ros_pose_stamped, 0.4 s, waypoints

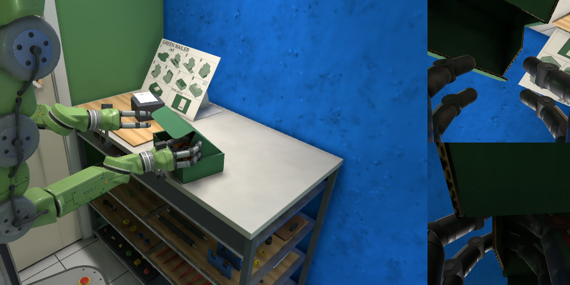R 510 -126 939, 100 -6 6, 5 100 6, 0, tips 19 -8 145, 18 5 145, -18 8 146, -18 -5 146. L 403 59 976, 97 7 -22, -15 92 -37, 44, tips 19 30 147, 18 -30 146, -18 -30 146, -18 30 147. Base. Camera 58 -890 1459, 49 72 -49, 85 -53 6
right_pose: {position: {x: 0.5103, y: -0.1257, z: 0.9385}, orientation: {x: 0.041, y: 0.684, z: 0.001, w: 0.729}}
right_gripper: {position: 0.0000}
right_thumb: {thumb_x: 0.0188, thumb_y: -0.0078, thumb_z: 0.1449}
right_index: {index_x: 0.0184, index_y: 0.0048, index_z: 0.1454}
right_middle: {middle_x: -0.0184, middle_y: 0.0079, middle_z: 0.1459}
right_ring: {ring_x: -0.0184, ring_y: -0.0047, ring_z: 0.1459}
left_pose: {position: {x: 0.4035, y: 0.0591, z: 0.9757}, orientation: {x: -0.178, y: 0.761, z: -0.101, w: 0.616}}
left_gripper: {position: 0.0444}
left_thumb: {thumb_x: 0.0186, thumb_y: 0.0302, thumb_z: 0.1465}
left_index: {index_x: 0.0184, index_y: -0.0302, index_z: 0.1463}
left_middle: {middle_x: -0.0184, middle_y: -0.0300, middle_z: 0.1465}
left_ring: {ring_x: -0.0184, ring_y: 0.0304, ring_z: 0.1466}
base: {forward: 0.0000, left: 0.0000, turn_left: 0.000}

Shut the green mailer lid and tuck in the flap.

right_pose: {position: {x: 0.5103, y: -0.1257, z: 0.9387}, orientation: {x: 0.042, y: 0.682, z: 0.002, w: 0.730}}
right_thumb: {thumb_x: 0.0188, thumb_y: 0.0127, thumb_z: 0.1336}
right_index: {index_x: 0.0184, index_y: -0.0271, index_z: 0.1234}
right_middle: {middle_x: -0.0184, middle_y: -0.0230, middle_z: 0.1257}
right_ring: {ring_x: -0.0184, ring_y: 0.0284, ring_z: 0.1234}
left_pose: {position: {x: 0.4305, y: 0.0293, z: 1.0229}, orientation: {x: -0.370, y: 0.810, z: -0.191, w: 0.413}}
left_gripper: {position: 0.0443}
left_thumb: {thumb_x: 0.0186, thumb_y: 0.0304, thumb_z: 0.1462}
left_index: {index_x: 0.0184, index_y: -0.0302, index_z: 0.1459}
left_middle: {middle_x: -0.0184, middle_y: -0.0300, middle_z: 0.1464}
left_ring: {ring_x: -0.0184, ring_y: 0.0309, ring_z: 0.1459}
base: {forward: -0.0001, left: -0.0002, turn_left: 0.000}
